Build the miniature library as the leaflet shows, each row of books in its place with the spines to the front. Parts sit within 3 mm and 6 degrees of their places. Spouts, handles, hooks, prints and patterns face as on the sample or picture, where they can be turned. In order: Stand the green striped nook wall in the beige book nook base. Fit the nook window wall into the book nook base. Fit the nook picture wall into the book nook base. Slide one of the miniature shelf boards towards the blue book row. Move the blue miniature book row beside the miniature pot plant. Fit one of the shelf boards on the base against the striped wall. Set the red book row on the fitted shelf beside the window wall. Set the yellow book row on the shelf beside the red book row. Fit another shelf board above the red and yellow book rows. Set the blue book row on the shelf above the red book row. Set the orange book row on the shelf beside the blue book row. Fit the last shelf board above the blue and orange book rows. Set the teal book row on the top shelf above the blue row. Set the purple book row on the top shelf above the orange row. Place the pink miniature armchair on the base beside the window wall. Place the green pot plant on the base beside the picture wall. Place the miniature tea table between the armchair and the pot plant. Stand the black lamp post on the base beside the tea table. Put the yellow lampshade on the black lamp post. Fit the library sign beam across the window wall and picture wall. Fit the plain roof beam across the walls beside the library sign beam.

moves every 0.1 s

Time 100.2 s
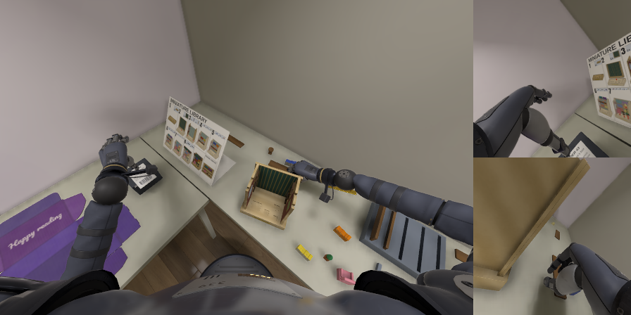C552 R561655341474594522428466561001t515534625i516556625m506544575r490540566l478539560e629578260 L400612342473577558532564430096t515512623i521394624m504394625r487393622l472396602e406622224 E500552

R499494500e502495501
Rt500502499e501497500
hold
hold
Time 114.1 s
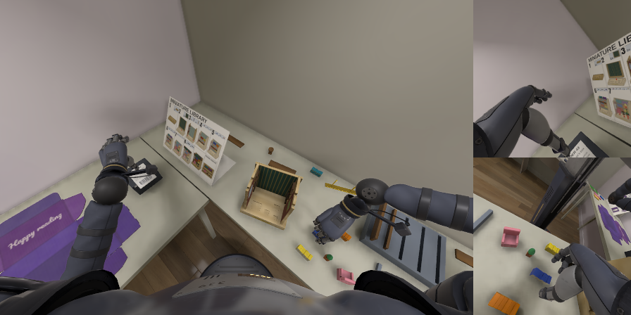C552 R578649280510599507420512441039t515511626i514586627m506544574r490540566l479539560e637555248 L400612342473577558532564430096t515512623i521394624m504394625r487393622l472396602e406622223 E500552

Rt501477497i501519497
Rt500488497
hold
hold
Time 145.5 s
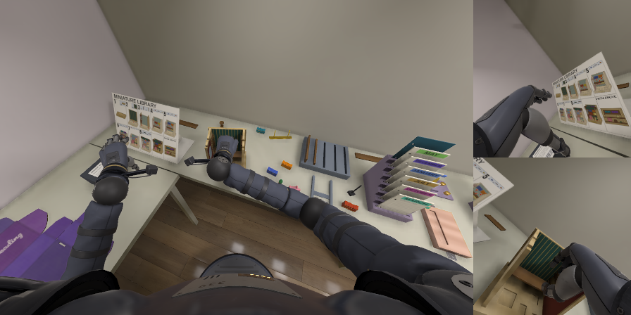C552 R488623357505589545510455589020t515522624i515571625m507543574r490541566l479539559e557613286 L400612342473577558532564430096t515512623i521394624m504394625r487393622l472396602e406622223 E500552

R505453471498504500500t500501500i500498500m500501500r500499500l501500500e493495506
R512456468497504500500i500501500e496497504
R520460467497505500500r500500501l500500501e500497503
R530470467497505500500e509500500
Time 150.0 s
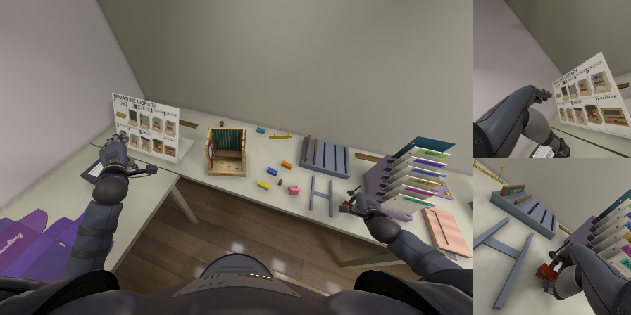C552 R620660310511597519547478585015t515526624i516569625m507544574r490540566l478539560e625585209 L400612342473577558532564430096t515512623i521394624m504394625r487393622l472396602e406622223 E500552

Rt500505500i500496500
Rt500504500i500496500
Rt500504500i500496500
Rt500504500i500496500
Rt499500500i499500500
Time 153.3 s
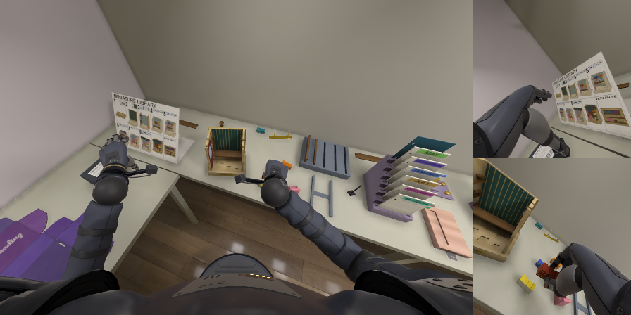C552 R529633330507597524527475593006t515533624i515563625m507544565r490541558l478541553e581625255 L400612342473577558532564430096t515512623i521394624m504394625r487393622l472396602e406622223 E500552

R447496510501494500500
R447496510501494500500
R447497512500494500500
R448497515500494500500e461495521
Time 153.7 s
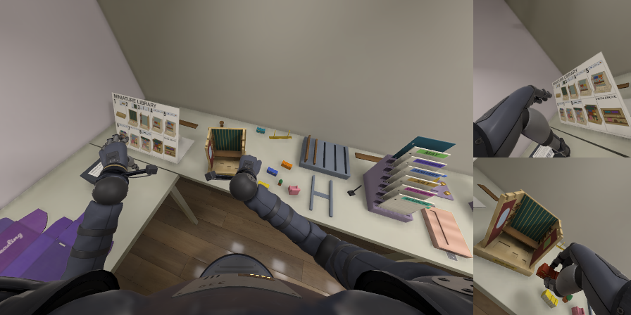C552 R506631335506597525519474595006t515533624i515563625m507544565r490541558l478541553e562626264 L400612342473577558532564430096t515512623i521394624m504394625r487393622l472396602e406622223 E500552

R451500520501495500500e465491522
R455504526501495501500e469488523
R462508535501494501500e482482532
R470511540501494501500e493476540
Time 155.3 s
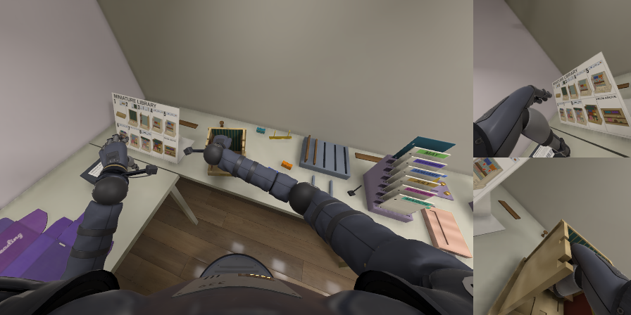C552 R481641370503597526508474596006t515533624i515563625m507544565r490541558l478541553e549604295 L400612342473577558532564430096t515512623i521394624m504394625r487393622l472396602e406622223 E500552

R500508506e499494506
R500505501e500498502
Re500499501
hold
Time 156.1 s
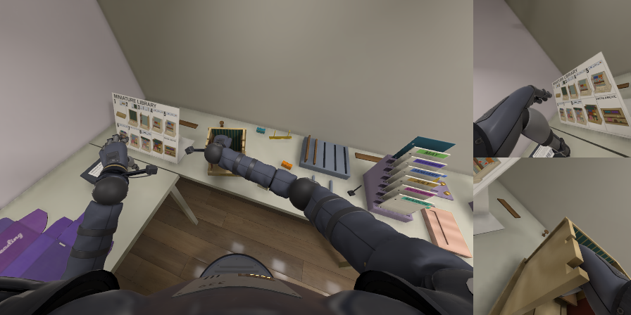C552 R481643372503597526508474596006t515533624i515563625m507544565r490541558l478541553e549603296 L400612342473577558532564430096t515512623i521394624m504394625r487393622l472396602e406622223 E500552

Rt500498500i500501500
Rt500497500i500503500
Rt500496500i500504500
Rt500495500i500505500m500500502r500500502l500500502
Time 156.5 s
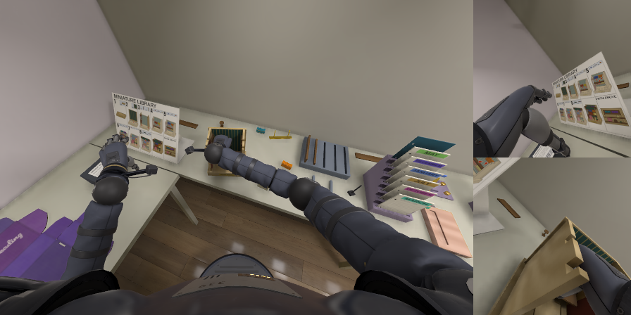C552 R481643372503597526508474596010t515530624i516565625m507544565r490541558l478541553e549603296 L400612342473577558532564430096t515512623i521394624m504394625r487393622l472396602e406622223 E500552

Ri500502500m500499505r500500503l500499504
Rt500497500m499500506r500500504
R500496500m499500506r500500504l500500503
R500489500m500500504
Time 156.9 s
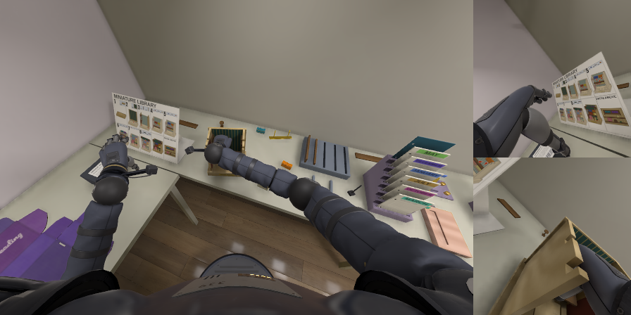C552 R481643372503597526508474596016t515525624i516569625m506544571r490541562l478540557e549603296 L400612342473577558532564430096t515512623i521394624m504394625r487393622l472396602e406622223 E500552

R500483499m500500502r500500502l501500502
R500481496i499500500m500500502r500500502
R500484494
R500490494r500499501l500499501
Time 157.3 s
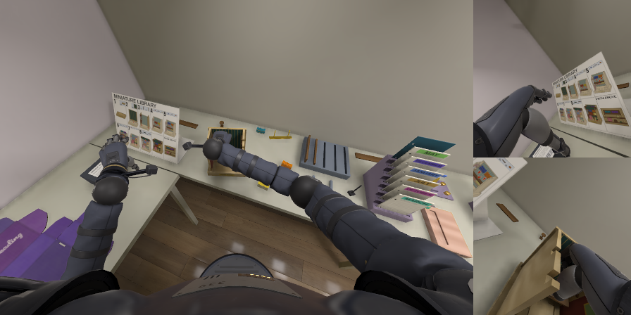C552 R481635371503597526508474596016t515525624i515569625m506543574r490541565l479540559e550601297 L400612342473577558532564430096t515512623i521394624m504394625r487393622l472396602e406622223 E500552

R500495496r500499501
hold
hold
hold
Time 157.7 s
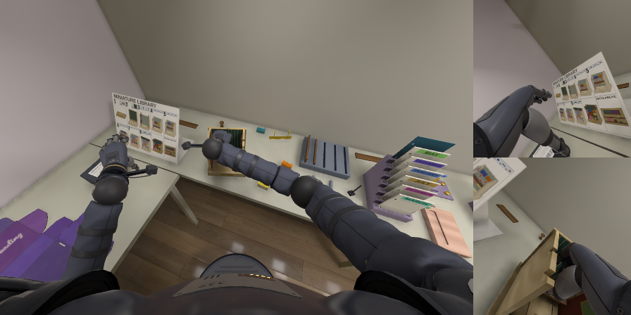C552 R481634370503597526508474596016t515525624i515569625m506543574r490540566l478539559e550601297 L400612342473577558532564430096t515512623i521394624m504394625r487393622l472396602e406622223 E500552

R500496498500497499500t500497500i500502500
R500492495500493499500
R501487492500488498500i500502500
R501484489499484498500
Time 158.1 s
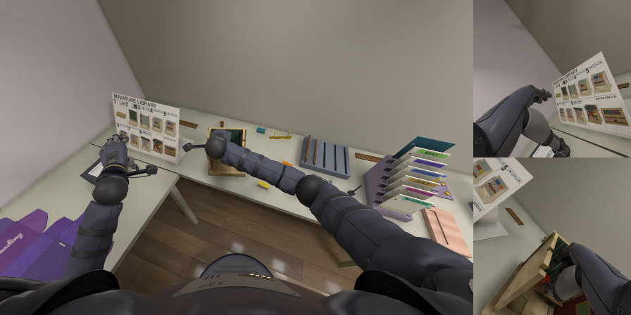C552 R481630367502596526495474596020t515522624i515571625m506544574r490540566l478539559e554601298 L400612342473577558532564430096t515512623i521394624m504394625r487393622l472396602e406622223 E500552

R503483487500482497500e527493505
R506484485500481497500
R508487483500481497500
R510488483500481498500
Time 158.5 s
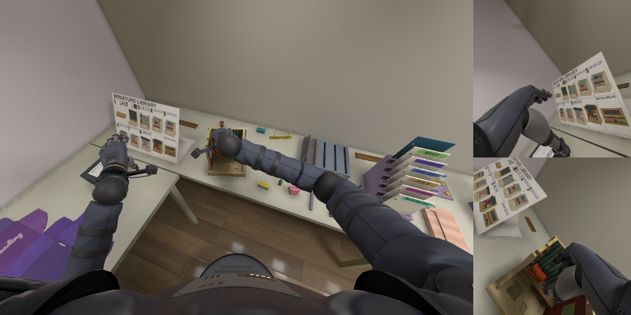C552 R483624360499596527467475591020t515522624i515571625m506544574r490540566l478539559e566598299 L400612342473577558532564430096t515512623i521394624m504394625r487393622l472396602e406622223 E500552

R511490482501481498500
R512492482501481497500
R513494482501481497500
R514495483501481498500
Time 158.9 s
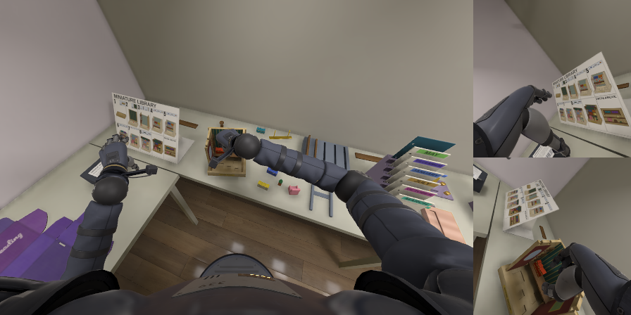C552 R488620353495596528442475577020t515522624i515571625m506544574r490540566l478539559e580596298 L400612342473577558532564430096t515512623i521394624m504394625r487393622l472396602e406622223 E500552

R515496483501481498500e533485496
R515496483501481498500
R515497483501481498500
R515499483501481498500
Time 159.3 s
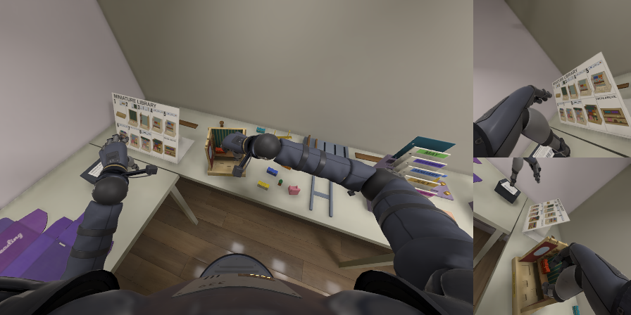C552 R494619345490596528421475557020t515522624i515571625m506544574r490540566l478539559e593589295 L400612342473577558532564430096t515512623i521394624m504394625r487393622l472396602e406622223 E500552

R516499483502481498500
R517500483502481498500
R517500484502481499500
R517501484502481499500
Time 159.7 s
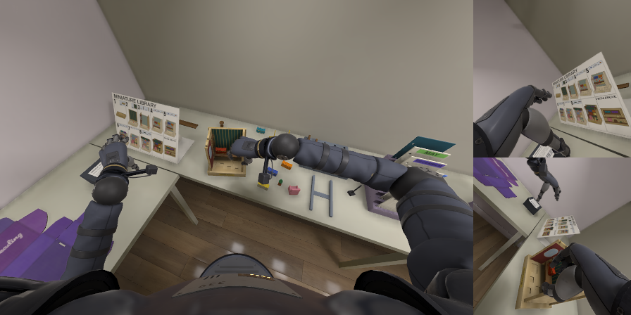C552 R501619338485595528408476532020t515522624i515571625m506544574r490540566l478539559e605582292 L400612342473577558532564430096t515512623i521394624m504394625r487393622l472396602e406622223 E500552

R517501484502481499500
R517502485502481499500
R517504486502481499500
R518506486502481499500
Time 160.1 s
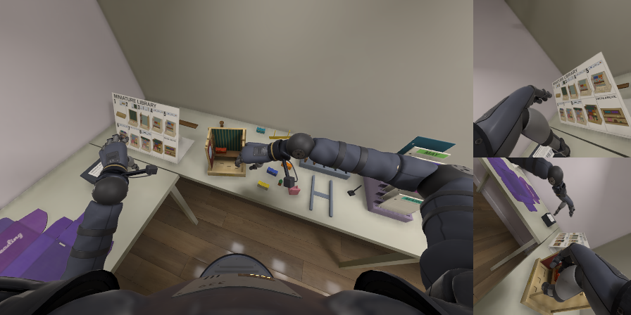C552 R509620332479594526403477504020t515522624i515571625m506544574r490540566l478539559e613574288 L400612342473577558532564430096t515512623i521394624m504394625r487393622l472396602e406622223 E500552

R519507487503481499500
R519508489503481500500
R518511491502481500500
R517512494502480500500
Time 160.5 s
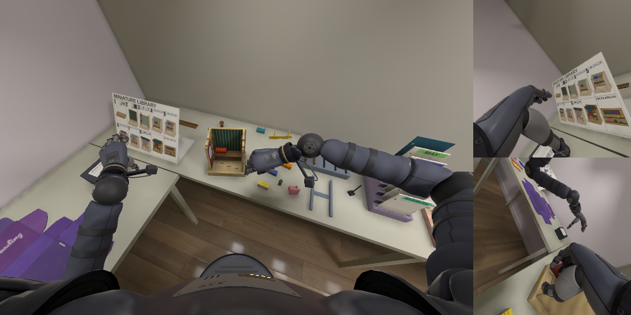C552 R516623328473593523405477480020t515522624i515571625m506544574r490540566l478539559e618574283 L400612342473577558532564430096t515512623i521394624m504394625r487393622l472396602e406622224 E500552

R517514496503480500500
R516516498503481501500
R515518500503481501500
R514518503503480501500
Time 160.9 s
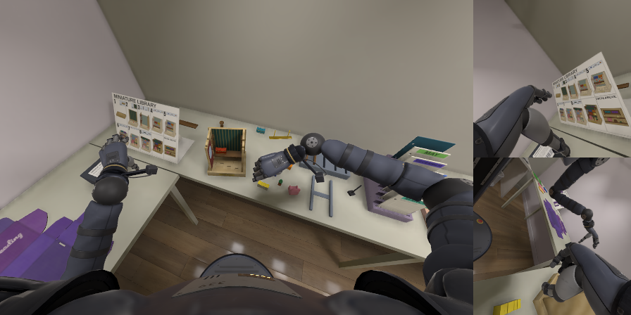C552 R523631326465592518417478449020t515522624i515571625m506544574r490540566l478539559e617578281 L400612342473577558532564430096t515512623i521394624m504394625r487393622l472396602e406622224 E500552

R513518506503480501500e488507510
R511519507502481501500e486506513
R510520509502481501500
R509520510503481501500
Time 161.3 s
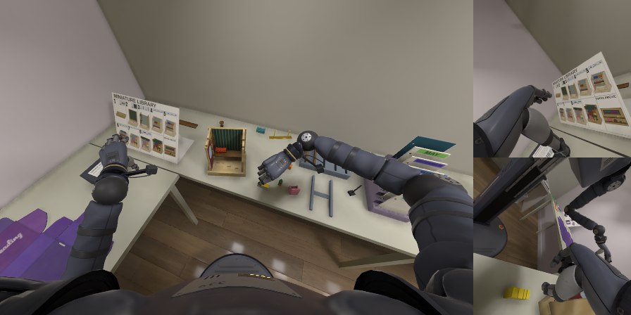C552 R527638329459591511433478429020t515522624i515571625m506544574r490540566l478539559e611582286 L400612342473577558532564430096t515512623i521394624m504394625r487393622l472396602e406622223 E500552

R508519511503481501500
R507518511502482501500
R506516510502484501500
R504513508501487501500
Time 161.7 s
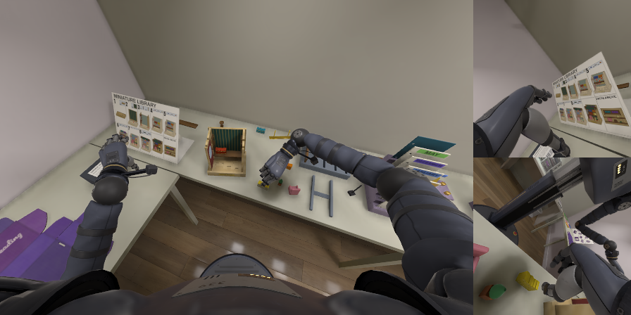C552 R531647333455589501457479412020t515522624i515571625m506544574r490540566l478539559e601585293 L400612342473577558532564430096t515512623i521394624m504394625r487393622l472396602e406622223 E500552

R503508506501492500500
R502505503501496500500
R501502501
hold
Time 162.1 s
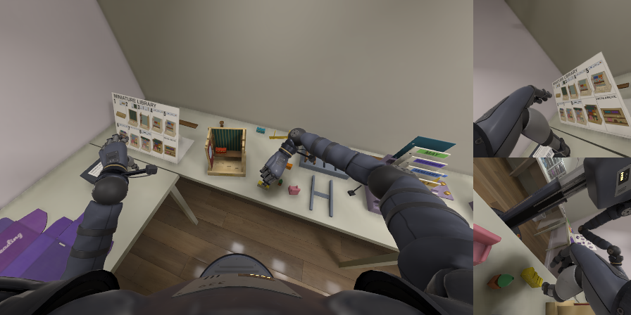C552 R531648335454589499462480410020t515522624i515571625m506544574r490540566l478539559e597586295 L400612342473577558532564430096t515512623i521394624m504394625r487393622l472396602e406622224 E500552

hold
R500507500500499500500
R500514500
R499520500
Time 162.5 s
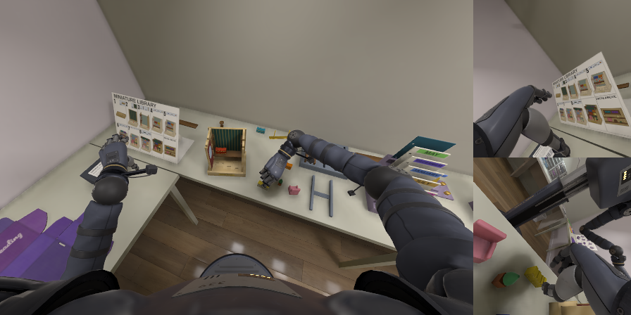C552 R531652335454589499463480409020t515522624i515571625m506544574r490540566l478539559e595587296 L400612342473577558532564430096t515512623i521394624m504394625r487393622l472396602e406622224 E500552

R500521500499500499500e489505503
R500519500
R500514501
R500509500
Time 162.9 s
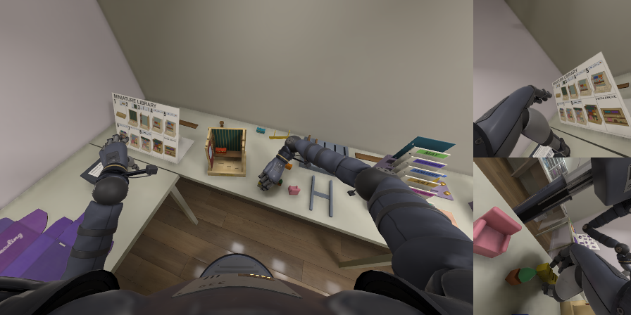C552 R531660335455589498463479410020t515522624i515571625m506544574r490540566l478539559e591590296 L400612342473577558532564430096t515512623i521394624m504394625r487393622l472396602e406622223 E500552

hold
hold
Rt500505500i500496500
Ri500495500
Rt500505500i500495500
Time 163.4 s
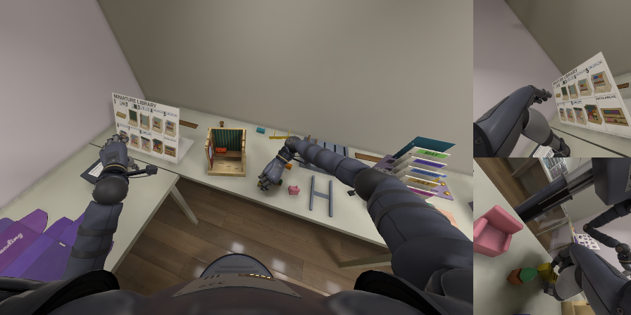C552 R531660335455589498463479410015t515526624i515568625m506544574r490540566l478539559e591590296 L400612342473577558532564430096t515512623i521394624m504394625r487393622l472396602e406622223 E500552

Rt500504500i500495500
Rt500504500i500495500
Rt500504500i500495500
Rt500504500i501495500
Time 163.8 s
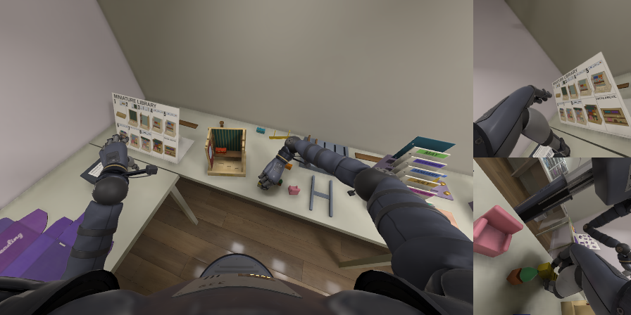C552 R531660335455589498463479410008t515530624i515563626m506544574r490540566l478539559e591590296 L400612342473577558532564430096t515512623i521394624m504394625r487393622l472396602e406622223 E500552

Rt500501500i500498500
Rt501505498i501495498m500500499r500500499l501500499
Rt501507498i501493498m500500497r500500497l501500497
Ri501493498
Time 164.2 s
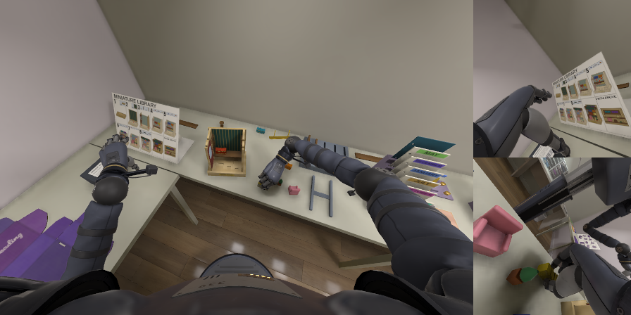C552 R531660335455589498462479410007t515531624i516561625m506544573r490540565l479539558e591590296 L400612342473577558532564430096t515512623i521394624m504394625r487393622l472396602e406622223 E500552

Rt501508498i501493498m500500497r500500497l501500497
Rm500500497r500500497l501501498
Rm500500497l501501498
Rm500500497r500500497l500500498
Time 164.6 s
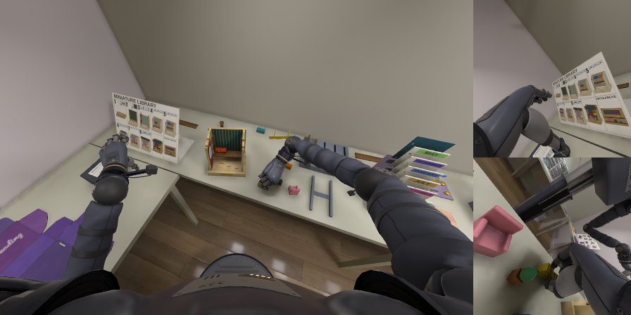C552 R531660335455589498462479410006t515531624i516561625m506544569r490540561l479540555e591590296 L400612342473577558532564430096t515512623i521394624m504394625r487393622l472396602e406622223 E500552

R500498500
R500490500500501500500m500500497r500501498l500501498
R499481500500503500500
R497480500500509500500
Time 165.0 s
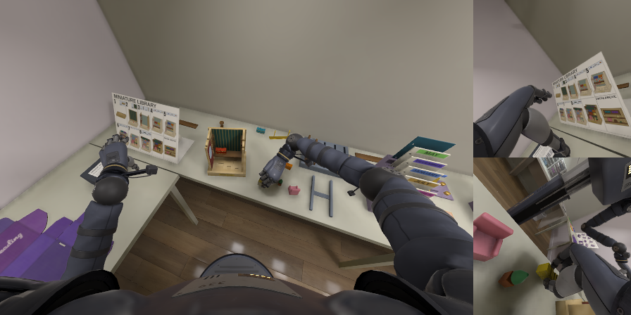C552 R531655335455589500459479411006t515531624i516561625m506544566r490541558l479541553e593589296 L400612342473577558532564430096t515512623i521394624m504394625r487393622l472396602e406622223 E500552

R495483500500515501500m500501498r500501499
R492486500500518501500
R489487500500519501500e521496487
R488488500500520501500
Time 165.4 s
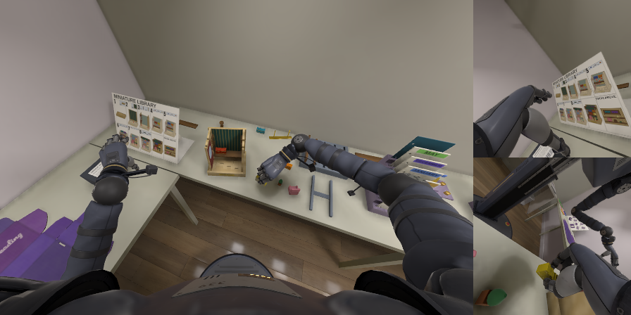C552 R527649335456589512437479425007t515531624i516561625m507545564r490541558l479541552e602587290 L400612342473577558532564430096t515512623i521394624m504394625r487393622l472396602e406622223 E500552

R487490499500520501500
R486490499499520501500
R486491499499519501500
R486491499500519501500
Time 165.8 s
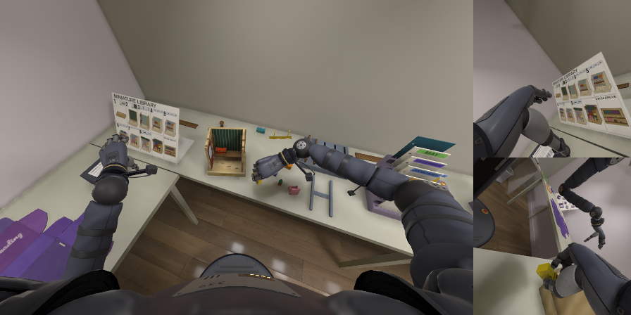C552 R522645336460589522420478444007t515531624i516561625m507545564r490541558l479541552e609587285 L400612342473577558532564430096t515512623i521394624m504394625r487393622l472396602e406622224 E500552

R486492499500519500500e511493493
R485492499500520500500
R485492499501520500500
R485492499500519501500
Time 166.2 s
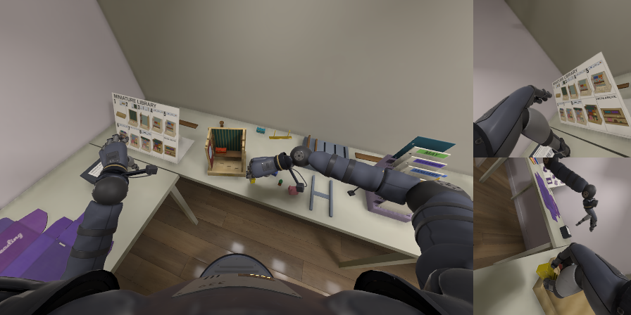C552 R515642336470589534406478473007t515531624i516561625m507545564r490541558l479541552e612584283 L400612342473577558532564430096t515512623i521394624m504394625r487393622l472396602e406622223 E500552

R485492499500519501500
R485493499500518500500
R485493498500516501500
R485494498500516501500e493523492
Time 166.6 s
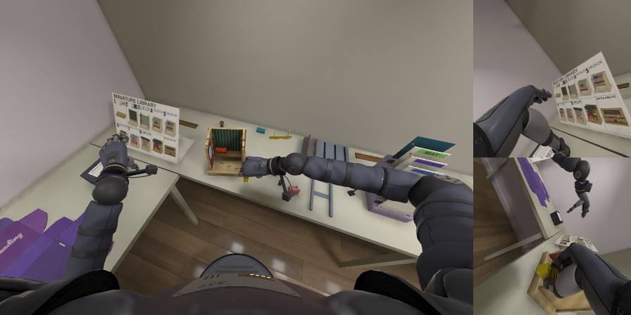C552 R510639335477589540403478494007t515531624i516561625m507545564r490541558l479541552e612581285 L400612342473577558532564430096t515512623i521394624m504394625r487393622l472396602e406622223 E500552

R485494499500518501500
R485493501500520500500
R485492503501521500500
R484493504501521500500
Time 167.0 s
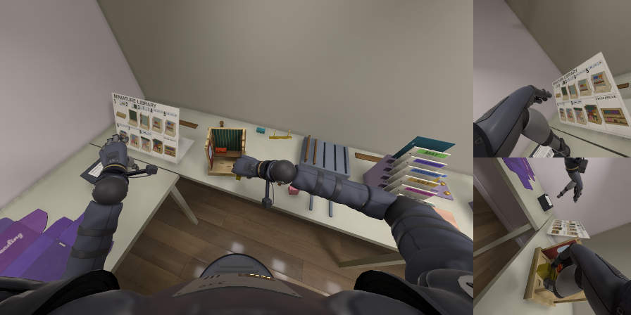C552 R503636336490589545406477525007t515531624i516561625m507545564r490541558l479541552e605597280 L400612342473577558532564430096t515512623i521394624m504394625r487393622l472396602e406622223 E500552

R484494505501520501500
R485494506501520501500
R486495507500520500500
R486496508500520500500
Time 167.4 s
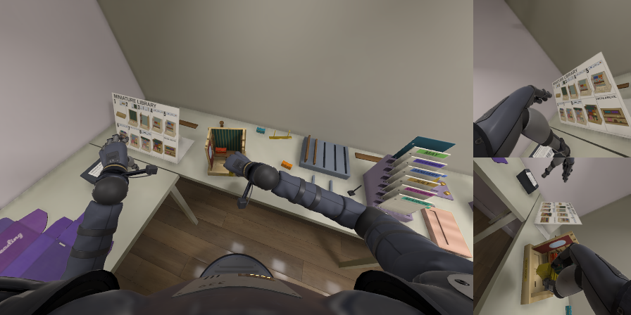C552 R497633339503589546418476551007t515531624i516561625m507545564r490541558l479541552e591609277 L400612342473577558532564430096t515512623i521394624m504394625r487393622l472396602e406622224 E500552

R487497511501520500500
R489499513501519499500
R492500515501519499500
R494501516501519500500e467507504
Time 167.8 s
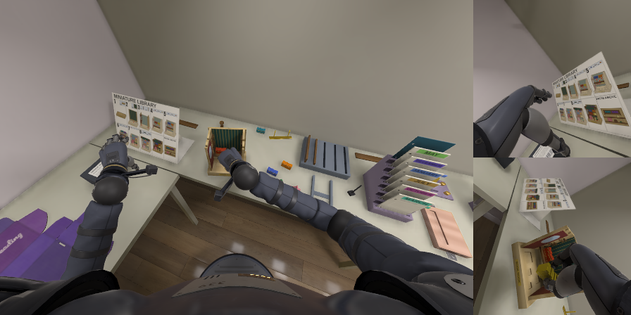C552 R493633345516588544436475573007t515531624i516561625m507545564r490541558l479541552e575616278 L400612342473577558532564430096t515512623i521394624m504394625r487393622l472396602e406622223 E500552

R496502516501519500500e469504504
R498503516500519500500e470503504
R500504516500520500500e470502503
R501504516501520500500
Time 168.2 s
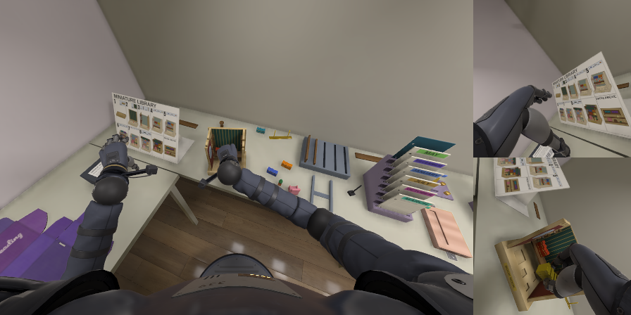C552 R493635351528588538460475588007t515531624i516561625m507545564r490541558l479541552e562618279 L400612342473577558532564430096t515512623i521394624m504394625r487393622l472396602e406622223 E500552

R502504516501519500500
R503505516501519500500
R503505516501519500500e475494508
R503505514500518500500e481489514
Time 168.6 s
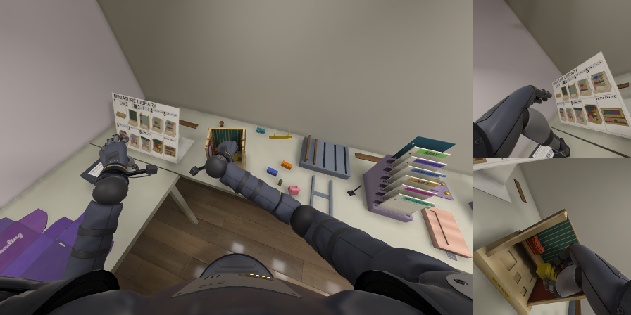C552 R494637358537588529486474596007t515531624i516561625m507545564r490541558l479541552e551616281 L400612342473577558532564430096t515512623i521394624m504394625r487393622l472396602e406622223 E500552

R503504512500515500500e487486517
R503503509500511500500e492488514
R502502505500506500500e496491510
R501501502500503500500e499495506
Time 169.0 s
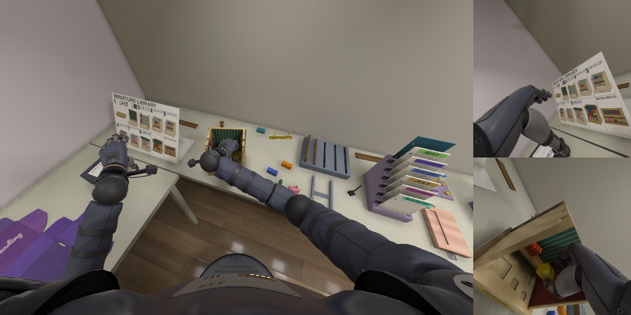C552 R496638361541588524500474597007t515531624i516561625m507545564r490541558l479541552e547611287 L400612342473577558532564430096t515512623i521394624m504394625r487393622l472396602e406622223 E500552

hold
hold
hold
R500502509e500493507
R501505518e500486514
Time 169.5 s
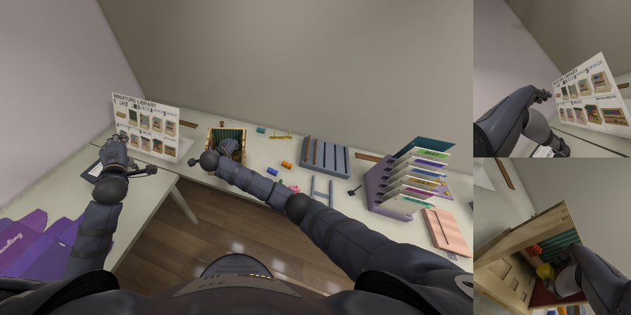C552 R496638363541588523501474597007t515531624i516561625m507545564r490541558l479541552e547610289 L400612342473577558532564430096t515512623i521394624m504394625r487393622l472396602e406622224 E500552

R502506523499500500500e499483517
R502508522e498484516
R500508514499500500500e498488511
R500507506e499494506
